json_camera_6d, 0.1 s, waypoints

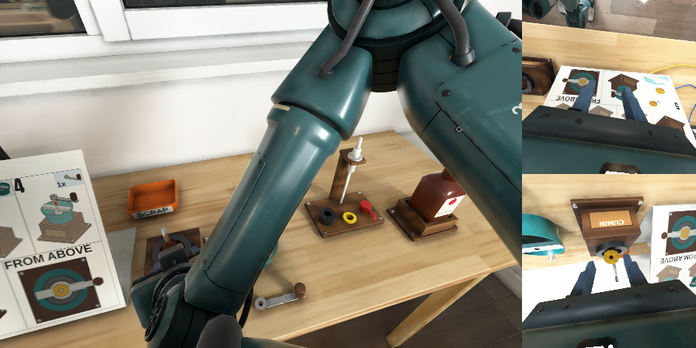R -138 146 407, -38 6 92, -87 33 -37, 50. L -417 144 276, 0 75 66, -99 9 -10, 48. Base. Head -8 41. Camera 499, 0 -76 -66
{"right": {"position": [-0.138, 0.146, 0.407], "rotation": [0.329, 0.941, 0.074, -0.866, 0.332, -0.373], "gripper": 0.050}, "left": {"position": [-0.417, 0.144, 0.276], "rotation": [0.137, 0.652, -0.746, -0.991, 0.088, -0.105], "gripper": 0.048}, "base": [0.000, 0.000, 0.000], "head": [-0.137, 0.715]}

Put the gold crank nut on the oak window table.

{"right": {"position": [-0.143, 0.146, 0.414], "rotation": [0.329, 0.942, 0.072, -0.868, 0.331, -0.371], "gripper": 0.050}, "left": {"position": [-0.417, 0.144, 0.276], "rotation": [0.137, 0.649, -0.748, -0.991, 0.090, -0.103], "gripper": 0.048}, "base": [0.000, 0.000, 0.000], "head": [-0.137, 0.715]}
